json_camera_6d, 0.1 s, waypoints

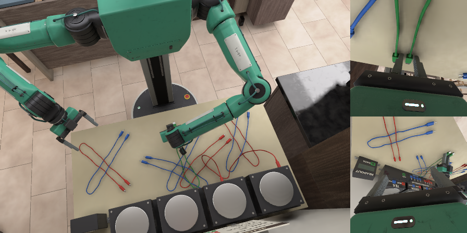R -362 77 901, 47 57 67, 51 -80 33, 110. L -26 73 1153, -14 -8 99, -94 33 -10, 26. Base. Camera 1098, -4 -40 -91
{"right": {"position": [-0.362, 0.077, 0.901], "rotation": [-0.724, -0.192, 0.663, 0.509, -0.797, 0.325], "gripper": 0.110}, "left": {"position": [-0.026, 0.073, 1.153], "rotation": [0.321, 0.939, 0.121, -0.937, 0.334, -0.102], "gripper": 0.026}, "base": [0.000, 0.000, 0.000]}

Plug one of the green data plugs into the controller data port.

{"right": {"position": [-0.362, 0.078, 0.901], "rotation": [-0.723, -0.196, 0.663, 0.512, -0.796, 0.322], "gripper": 0.110}, "left": {"position": [-0.026, 0.075, 1.156], "rotation": [0.336, 0.934, 0.123, -0.931, 0.349, -0.107], "gripper": 0.026}, "base": [0.001, 0.000, 0.000]}
